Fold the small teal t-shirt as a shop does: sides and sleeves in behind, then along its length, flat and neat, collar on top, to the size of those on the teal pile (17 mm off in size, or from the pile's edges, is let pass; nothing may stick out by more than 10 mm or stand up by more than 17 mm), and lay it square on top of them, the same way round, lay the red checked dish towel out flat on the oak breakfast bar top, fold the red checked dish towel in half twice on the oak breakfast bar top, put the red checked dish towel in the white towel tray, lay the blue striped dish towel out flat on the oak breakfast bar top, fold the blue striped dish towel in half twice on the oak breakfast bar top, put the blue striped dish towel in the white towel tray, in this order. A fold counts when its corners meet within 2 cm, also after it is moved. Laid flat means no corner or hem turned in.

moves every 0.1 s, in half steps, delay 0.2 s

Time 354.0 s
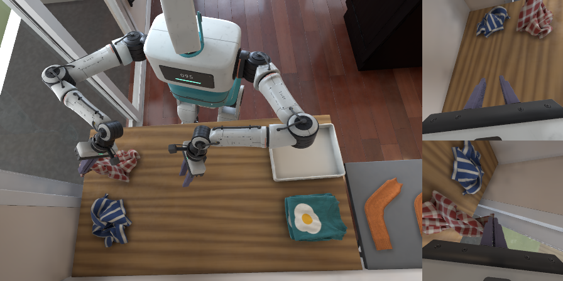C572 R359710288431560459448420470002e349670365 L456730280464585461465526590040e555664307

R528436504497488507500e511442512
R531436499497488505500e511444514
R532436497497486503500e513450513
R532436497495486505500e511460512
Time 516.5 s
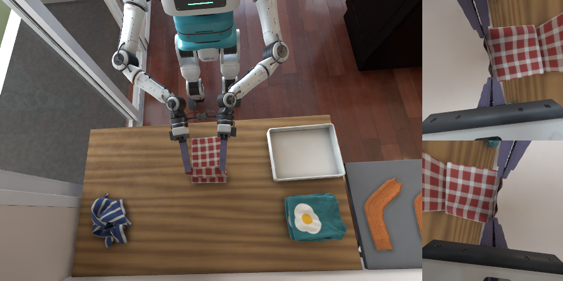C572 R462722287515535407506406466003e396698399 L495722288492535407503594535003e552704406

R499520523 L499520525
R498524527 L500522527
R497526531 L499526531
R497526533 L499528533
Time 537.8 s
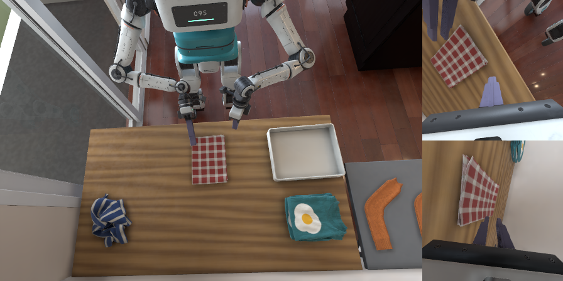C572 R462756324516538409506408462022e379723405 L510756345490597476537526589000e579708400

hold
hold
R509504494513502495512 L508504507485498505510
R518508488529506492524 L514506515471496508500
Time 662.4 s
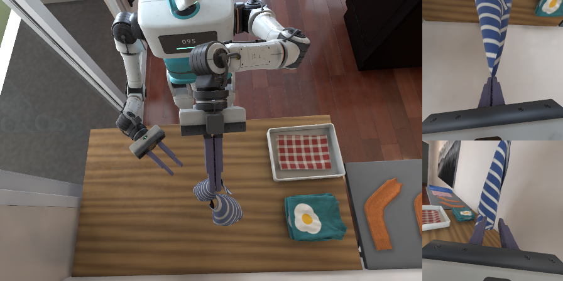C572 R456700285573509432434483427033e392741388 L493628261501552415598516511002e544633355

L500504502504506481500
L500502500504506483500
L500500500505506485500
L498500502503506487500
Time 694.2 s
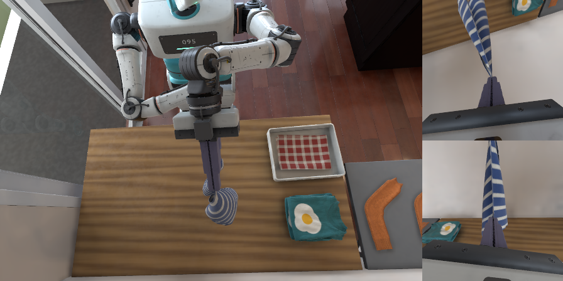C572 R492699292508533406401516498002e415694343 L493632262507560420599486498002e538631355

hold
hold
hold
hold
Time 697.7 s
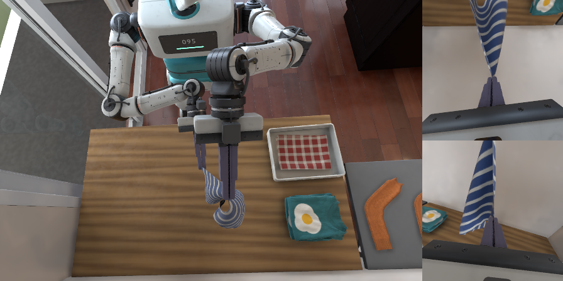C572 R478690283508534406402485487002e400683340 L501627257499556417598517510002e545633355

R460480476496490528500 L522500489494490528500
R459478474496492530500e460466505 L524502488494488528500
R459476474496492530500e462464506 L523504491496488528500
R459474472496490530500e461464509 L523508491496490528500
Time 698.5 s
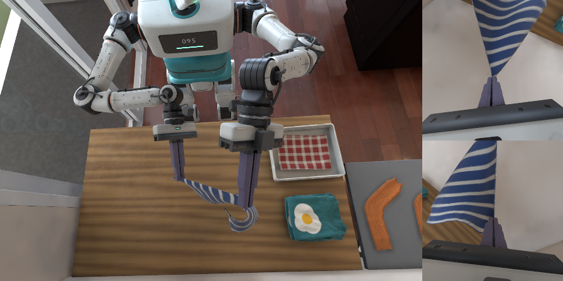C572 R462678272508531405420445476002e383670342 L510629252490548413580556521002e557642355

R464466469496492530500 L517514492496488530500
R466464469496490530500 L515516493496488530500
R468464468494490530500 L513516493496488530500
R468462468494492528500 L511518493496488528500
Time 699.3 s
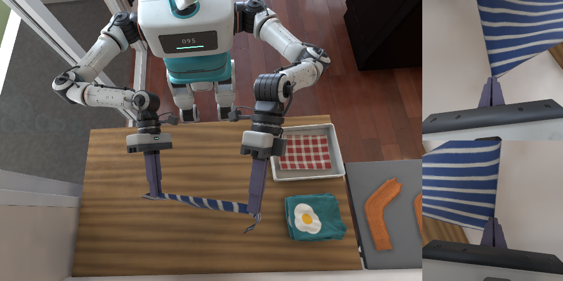C572 R448661258510528405458414471002e372657347 L515635249485536408542586527002e566655356

R479464472495492524500 L503520495497490525500
R482464473495492524500 L503518497497490523500
R484466473495494524500 L501518496498490521500
R486468474497494521500 L499520496498492521500
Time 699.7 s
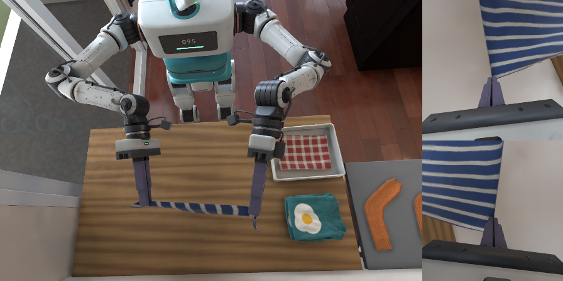C572 R445654252511527404477407471002e371651349 L515638248484531406523593527002e568660357

R487470478496494519500 L499518496498492519500
R489472480496494517500 L500516498498492517500
R490474482497496515500 L498514498500492516500
R490478484497496513500 L500514498499494515500
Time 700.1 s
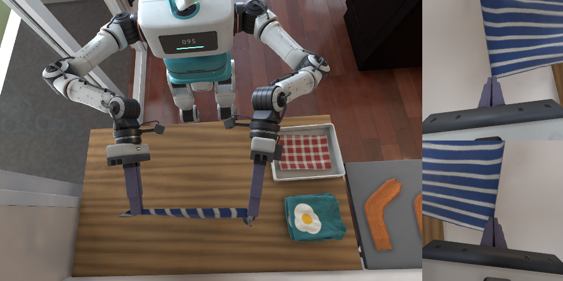C572 R443647247512526404493404473002e372648350 L514641247485527405508596526002e569664356

R493486489498498509500 L502510498
hold
R496496499 L502506500
hold
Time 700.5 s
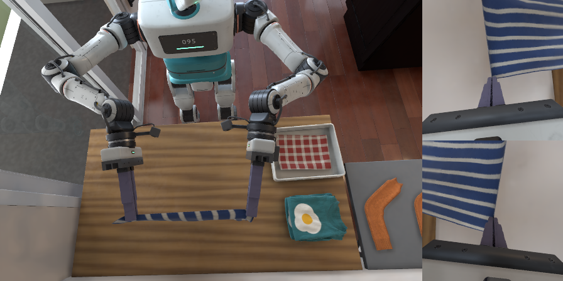C572 R442644244513526404501404474002e373647350 L514643247486525404499597525002e569666356

L502506500
hold
hold
hold
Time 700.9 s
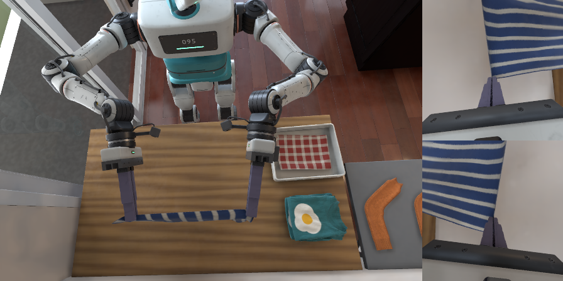C572 R442644244513526404501404474002e373646350 L514643247486525404499597525002e569666356

hold
hold
hold
hold
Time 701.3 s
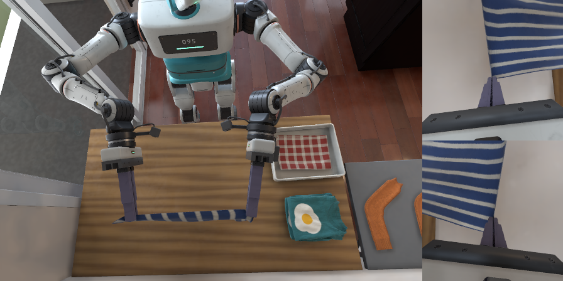C572 R442644244513526404501404474002e373646350 L514643247486525404499597525002e569666356

hold
hold
hold
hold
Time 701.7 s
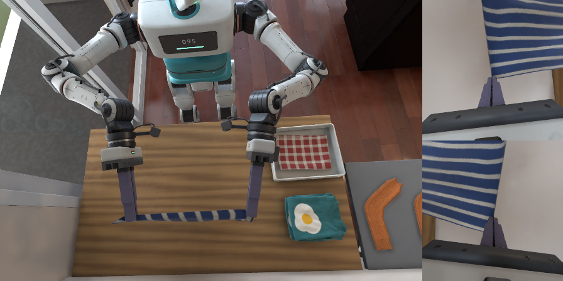C572 R442644244513526404501404474002e373646350 L514643247486525404499597525002e569666356

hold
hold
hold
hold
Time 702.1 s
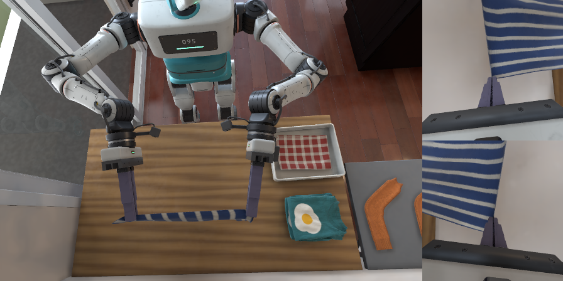C572 R442644244513526404501404474002e373646350 L514643247486525404499597525002e569666356

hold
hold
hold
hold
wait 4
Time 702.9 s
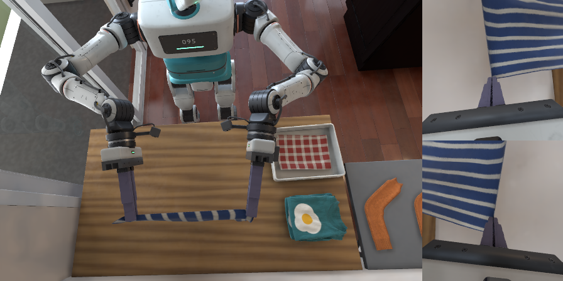C572 R442644244513526404501404474002e373646350 L514643247486525404499597525002e569666356

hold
R496516474496502501500 L503522475498498500500
R499532451492502500500 L504540452494498499500
R501542440490500500500 L503550440492500500500
R503540442490500500500 L503546442492500500500
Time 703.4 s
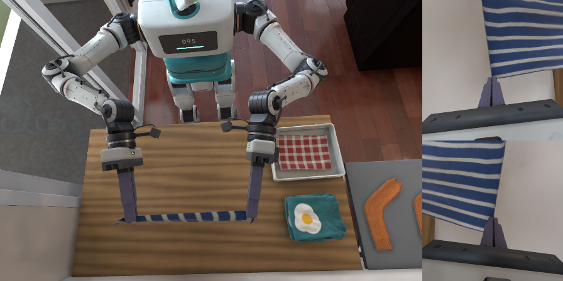C572 R442646241513524404501403476002e375649348 L514645244486523404499597524002e567669355

R501532451492502500500 L502538452494498499500
R501526457494500501500e520518489 L503534458496498499500
R499526457494500501500e522514489 L503532458496500501500
R499526457494500499500 L503530458496500501500
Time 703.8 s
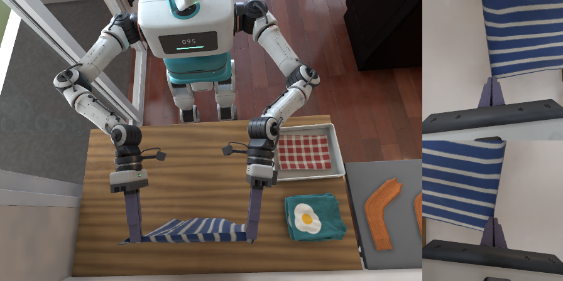C572 R443653230512519403500402481002e379654345 L514653233486518403500598518002e564673353

R501526459494500499500 L503528458496500499500
R500524461 L501528461496498499500
R499518469496502501500 L502522471496498501500
R499512478 L502514479
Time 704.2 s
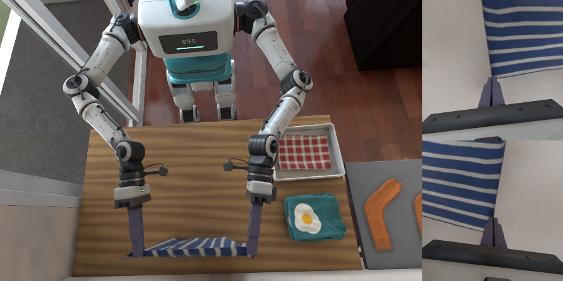C572 R443659221513515402501401485002e384658343 L514659224486515402500599515002e559675351

R500510484 L502510483
R499508486500500500500 L501510485
R498506490 L502508491
L502504498
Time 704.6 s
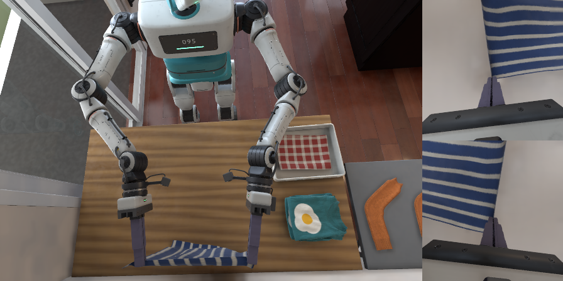C572 R443663215512514402501401486002e389661341 L514663218487514402500599514002e554676349

R498502500
L500502502
R498502500
R500502500 L502502500
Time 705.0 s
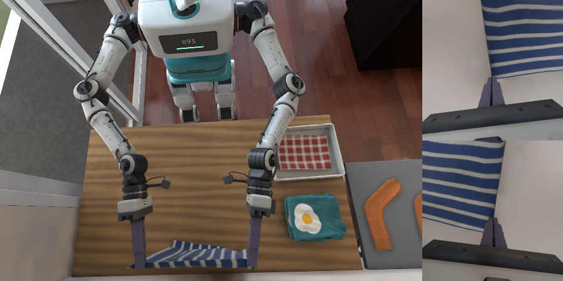C572 R443664214512514402501401486002e390662341 L515664217487514402500599514002e553676349

hold
hold
hold
R497514542502500500500 L499514541502500500500
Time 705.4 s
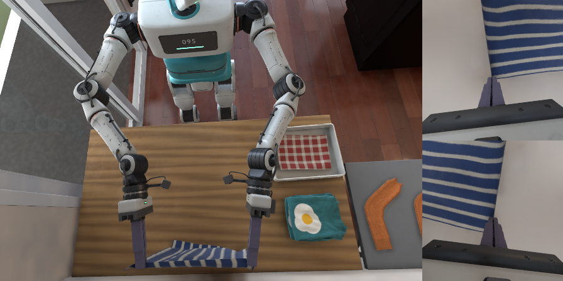C572 R443664214512514402501401486002e390662341 L515664217487514402499599514002e553676349

R496526583504500499500 L496528583504500501500
R494528600506500501500e424506525 L496528601506500501500
R494530600508500500500e432500527 L497530599508500500500
R495538597508500500500e444504525 L497538595508500500500
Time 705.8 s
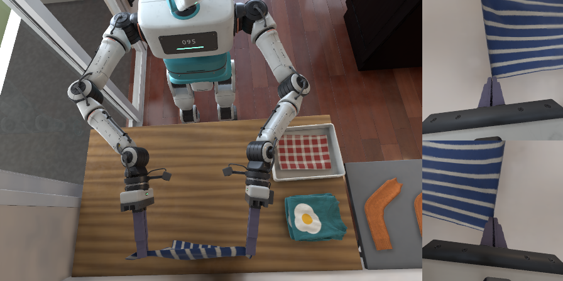C572 R443667223512515402500401484002e382663343 L514667226487515402499599515002e561681353

R496546593509500502500e454508523 L496544593510500500500
R496548585509500502500e460510521 L497548587510500500500
R495550579508500500500e466512520 L497550579508500500500
R496552575508500500500 L498552574508500500500e533516536
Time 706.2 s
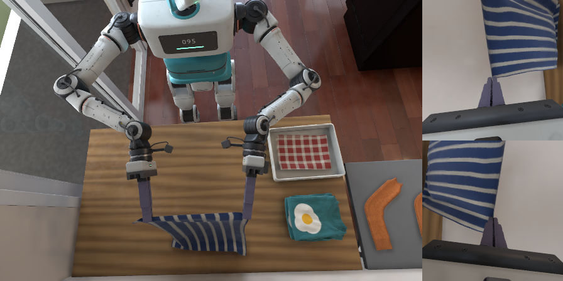C572 R442675245513521403501402479002e369664348 L513675247486521403499598521002e573688362

R496552573508502500500 L498552572508500500500e531512536
R496550566506502501500 L496550566506500501500e524516534
R497552560506500501500 L497552560506498501500e521518530
R498550556506500501500 L498550556
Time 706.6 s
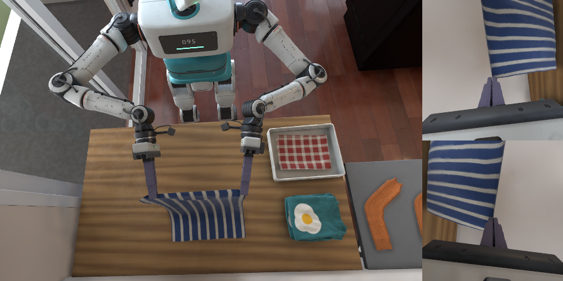C572 R441686262512526404501404474002e362667352 L513686264486527405499596527002e580692370

R496548556506500501500 L498548556504500501500
R496548556 L498550556506500501500
R497546550504500501500 L497546552506500501500
R499528531 L499528531
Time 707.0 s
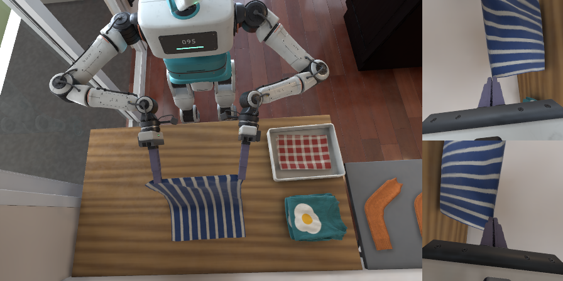C572 R440698276513531406501405469002e358673355 L512698279486530406499595531002e586697378

R500510510
hold
hold
hold
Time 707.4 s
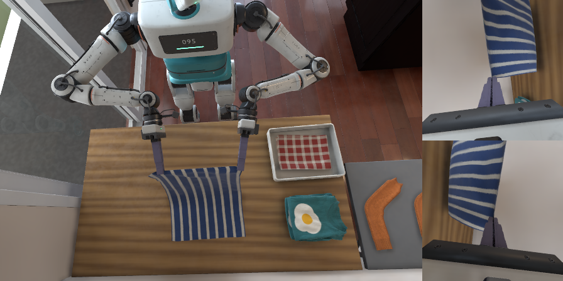C572 R440703282513532406502405468002e358675356 L512703285486532406499595532002e587698381

hold
hold
hold
hold
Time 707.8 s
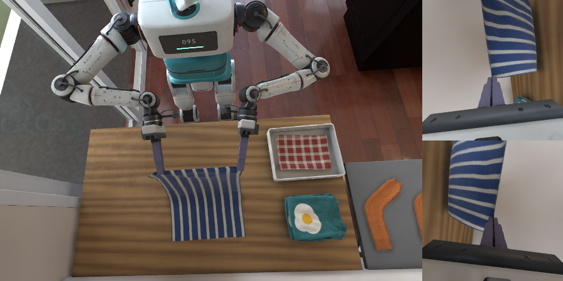C572 R440704282513532406502405468002e358675356 L512703284486532406499595533002e587698381

hold
hold
hold
hold
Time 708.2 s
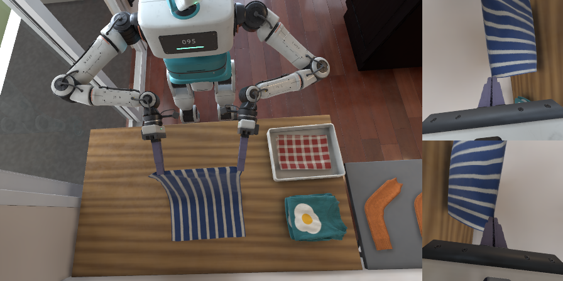C572 R440704282513532406502405468002e358675356 L512703284486532406499595532002e587698381

hold
hold
hold
hold
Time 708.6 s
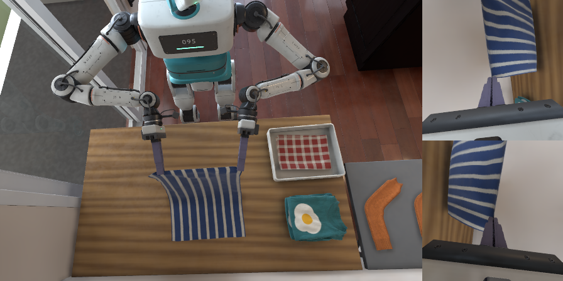C572 R440704282513532406502405468002e358675356 L512703284486532406499595532002e587698381

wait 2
R499500496 L502502498 B499500500
R499500494 L501502496 B498500500
R501500494 L501500494 B496500500
R500500492 L502498491 B495500500
R500500490 L502498489 B494500500
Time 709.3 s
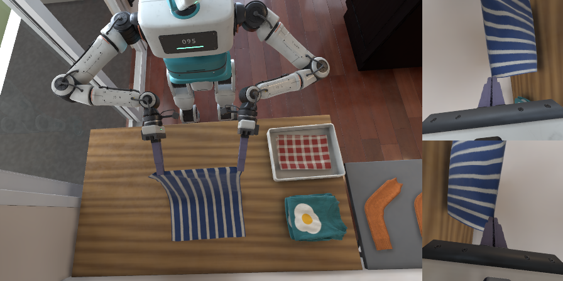C572 R440704281513532406502405468002e358675356 L512704284486532406499595533002e587698381

R501500485 L501500485 B493500500
R500500484 L502500483 B492500500
R500498484 L502500483 B491500500
R502498481 L502498481 B490500500
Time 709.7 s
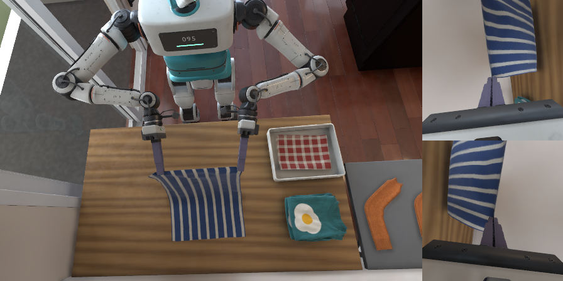C572 R440704281512532406502405468002e358675359 L512704284486532406499595533002e585698383

R501500477 L502498479 B489500500
R501500477 L503500477 B488500500
R501500475 L503500475 B488500500
R500498473 L503500475 B487500500
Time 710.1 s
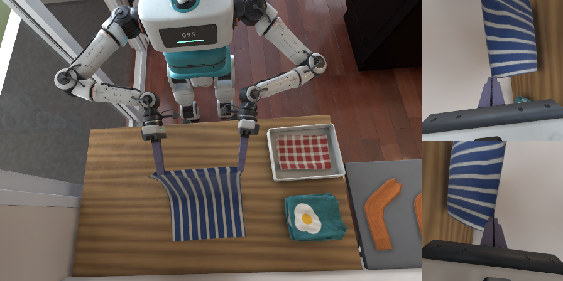C572 R440704281512532406502405468002e359675362 L512703284486532406499595533002e584698385

R500500473 L502500473 B486500500
R500500473 L502500471 B485500500
R502500471 L502500471 B485500500
R501500469e512490491 L504500470 B485500500
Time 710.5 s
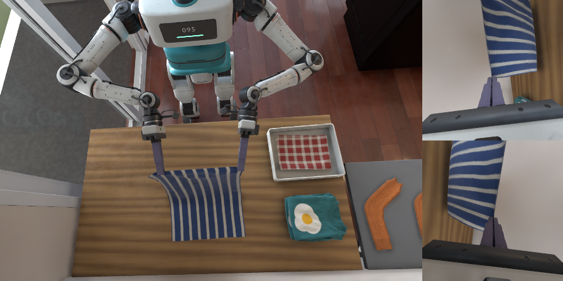C572 R440704282513532406502405468002e360675367 L512703284486532406499595533002e582698389

R501500469e514492491 L503500469 B484500500
R501500469 L503500469 B483500500
R501500469 L503498469 B483500500
R501500467 L501500469 B484500500
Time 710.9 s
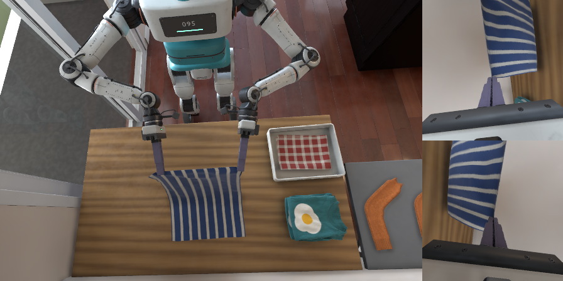C572 R441704281512532406502405468002e362674372 L512704284486532406499595533002e579698393

R501500467 L503502467 B484500500
R501500469 L503500467 B484500500
R501500469 L503498469 B483500500
R501500469 L504500470 B484500500
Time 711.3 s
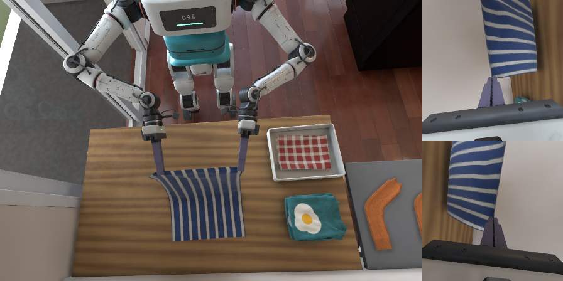C572 R440704282513532406502405468002e365674379 L512704284486532406499595533002e575697398

R501500469 L504500470 B484500500
R501500469 L503500469 B485500500
R502500471 L502500471 B485500500
R500500473 L502500473 B485500500
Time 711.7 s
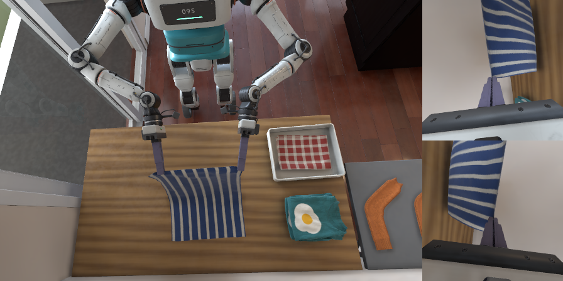C572 R441704282513532406502405468002e368674384 L512703285486532406499595533002e572696402

R500500473 L502500473 B486500500
R501498475e515494493 L503500475 B487500500
R501500475e515492493 L503500477 B488500500
R501500477 L503500479 B489500500
